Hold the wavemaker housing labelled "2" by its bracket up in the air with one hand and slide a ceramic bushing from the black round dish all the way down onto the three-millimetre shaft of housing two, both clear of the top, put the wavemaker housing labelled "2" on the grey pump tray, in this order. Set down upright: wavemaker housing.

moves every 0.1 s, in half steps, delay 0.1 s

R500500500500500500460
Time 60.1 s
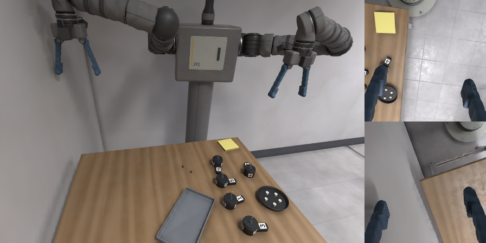C530 R408557435500600500600500506124e489511430 L609571434500600500598500520124e675526481

R501498502503502501460
R502494508506508504460
R503486516512518511460
R504478524520528517460
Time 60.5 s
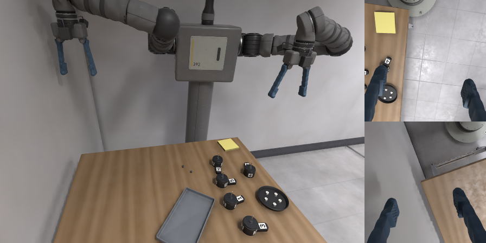C530 R408556436497600503600503502084e490513430 L609571434500600500598500520124e675526481

R504468532530538526460
R506460538537546534460
R505454542543552543481
R503452541546554550500
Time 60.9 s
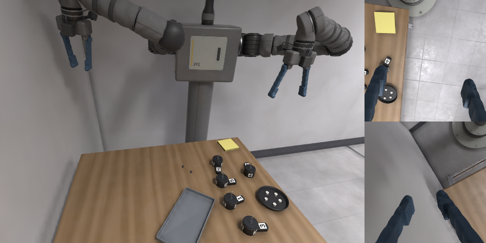C530 R409550443482595525595523479036e496524429 L609571434500600500598500520124e675526481

R502452537550550555500
R504452532551546559500
R509452527553542560500
R515452520555536564500
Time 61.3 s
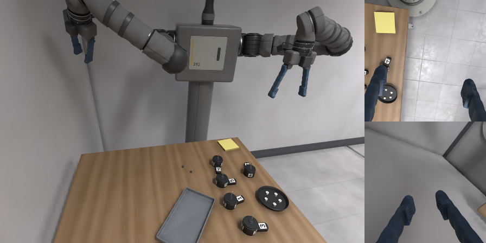C530 R409541449464573558571562466036e497543429 L609571434500600500598500520124e675526481

R524452515558532563500
R537450509560530562500e502614525
R550450505562528562500e502606531
R561450499564526559500
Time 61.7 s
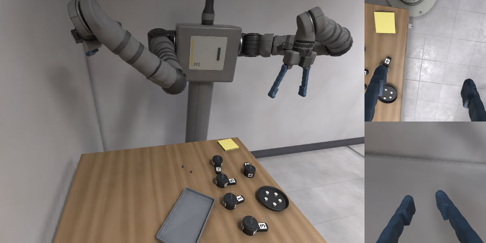C530 R415533451457532585536592484036e498564433 L609571434500600500598500520124e675526481

R574450495565528559500e485612543
R587454490565530557500e471614547
R599460487565534557500e469608552
R611466485561536558500e473596553
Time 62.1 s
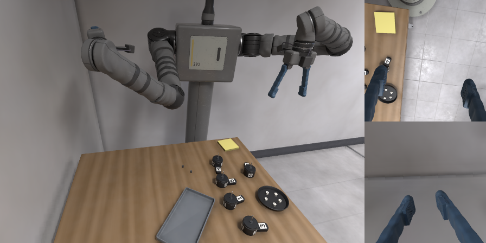C530 R430524450469483594501598519036e495583440 L609571434500600500598500520124e675526481

R623474483558540561500e473584553
R631482482552544563500e467578553
R638494478544548563500e457570550
R644504476536548566500e446562547
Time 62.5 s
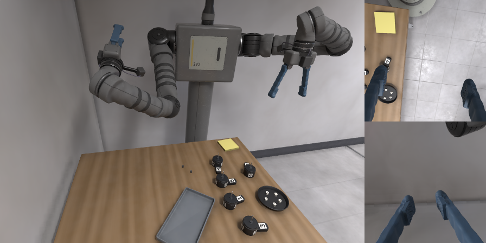C530 R452521446504448585475582551036e490597450 L609571434500600500598500520124e675526481

R646516471528548567500e433554541
R647526467519548565500e423544536 L500500500500500500460
R645538461509546565500e412530527 L498504494500500500460
R642548458500544563500e405518518 L493508485497502499460
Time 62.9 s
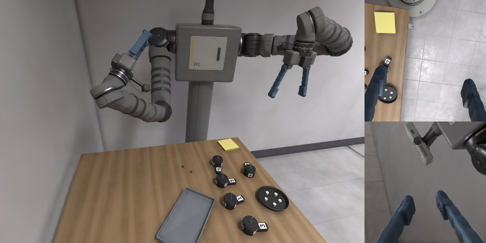C530 R478524441547447571464561570036e479605456 L609571434500600500598500520124e675526481

R634560454490538560500e400504510 L488520468496504499500
R628572454481534559500e401490499 L480530452491508499500
R620584454473526557500e401474488 L473544431489510497460
R610594456466520557500e407462480 L466554414485512499460
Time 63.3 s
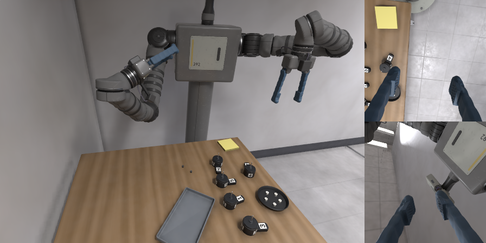C530 R501536433574474562457553573036e463605457 L606576426501600496599500517084e673528476

R601604454461514555500 L462560403482514497460
R591612456457508554500 L461564399482514497460
R582618456455500555500 L458564398480514498500
R574622455453492555500 L458564396481514500460
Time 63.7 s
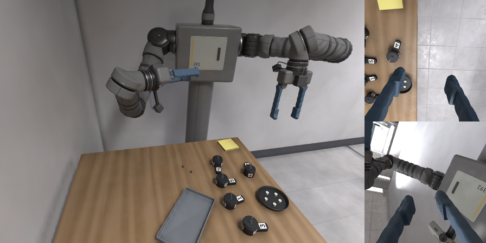C530 R518555425578514561443553563036e449595451 L600586409502599487600499509044e666532466

R569626452453486555500e481412441 L458564398481516500470
R564626450453482555500 L460564397481516500500
R560626447454478557500 L458562398479516501500
R559624443454474557500 L458562398480514502500
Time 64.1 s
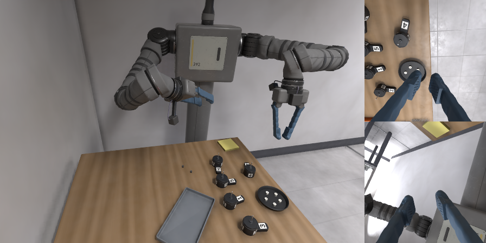C530 R530578417560553560420544542036e449580441 L592598391500597477600499499014e658539457

R556624440454470559500 L459564402480514502500e457534466
R553622438454468559500 L464568409482512502500e458534469
R548620440455468557500 L471572423484510501500
R541618445457470550500 L477576442488508502500
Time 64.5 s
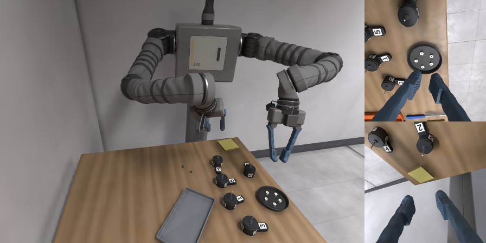C530 R540600407526582551403520517036e464564430 L586609375498595468600500492014e650545451

R531608452464474539500 L486578463492506501500e480532490
R522594463473480528500 L492574482e488524496
R515572476483488518500 L496560493496502501500
R508552487489494510500 L499544498
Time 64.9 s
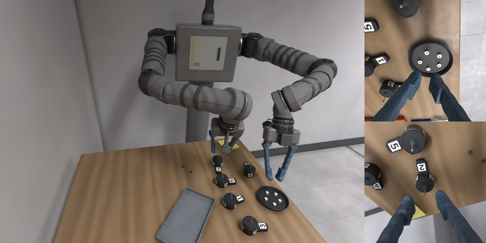C530 R545618401502592539400502502036e479561429 L584622370497594465599500489014e646550450

R504530494 L502524499
R501514497
hold
L500502500
